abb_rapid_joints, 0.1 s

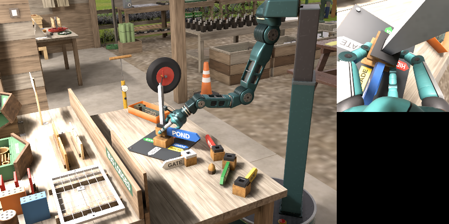R joints -39 15 84 -7 -43 129, 558 268 97, 69 -20 -69, -26 -97 2, 48, tips 0 -59 155, 15 9 155, -17 10 156. Torso joints 636. Base. Camera -89 1878 892, 34 -86 -38, -94 -35 -5
MoveAbsJ [-39.4,15.5,84.1,-7.0,-43.2,129.0], vmax, fine, tool0;
g_MoveTo 47.6;
Set_thumb [0.0,-59.0,154.6];
Set_index [15.2,8.8,155.3];
Set_middle [-17.1,9.8,155.7];
Set_torso [635.7];
Set_base [0.0,0.0,0.0];

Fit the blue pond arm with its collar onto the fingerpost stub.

MoveAbsJ [-39.3,15.4,80.8,-7.0,-39.8,129.4], vmax, fine, tool0;
g_MoveTo 32.9;
Set_thumb [0.0,-25.2,149.8];
Set_index [-1.2,-0.9,146.6];
Set_middle [-8.0,4.4,151.8];
Set_base [0.1,0.0,0.0];
